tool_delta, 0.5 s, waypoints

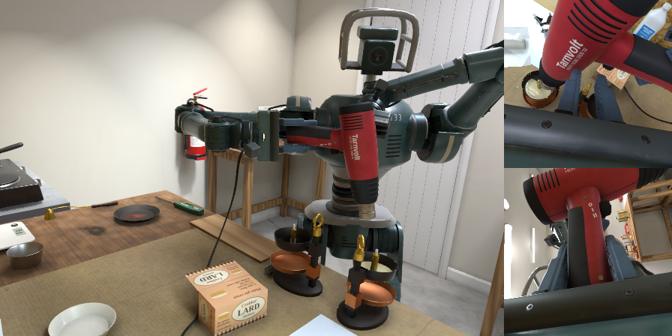R 139 132 822, 100 -5 -1, 5 100 -2, 44. L 234 152 817, -43 51 -74, -89 -11 45, 19. Base. Camera 1394, 1 25 97, 100 -5 0

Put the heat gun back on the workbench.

R499498500502500499490 L512483489504480482500 B500500500
